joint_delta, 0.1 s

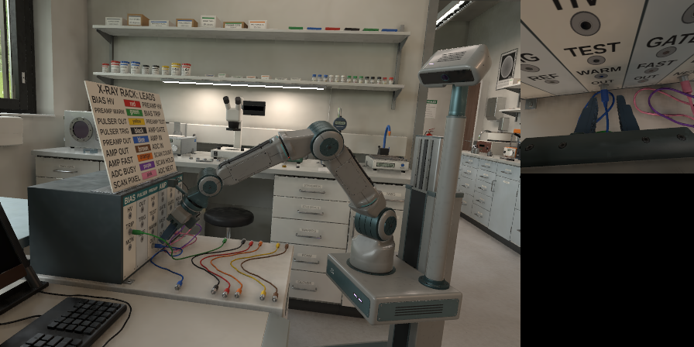R joints -24 40 -30 85 5 27 24, 755 5 73, 55 -22 -81, -37 -93 0, 27. Torso joints 301. Base. Camera 710 1080 439, -21 -97 -15, -98 21 6

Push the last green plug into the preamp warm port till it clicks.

R388485363545477557660500
